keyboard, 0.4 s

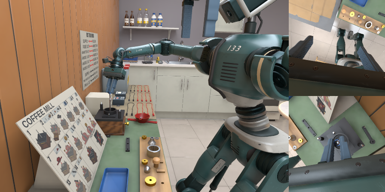R -171 248 989, -19 87 -45, -92 0 39, 15. L 111 -25 451, 0 100 0, -16 0 99, 110. Base. Camera 1224, 1 26 96, 100 -3 0

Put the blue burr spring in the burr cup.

R> f32 x15
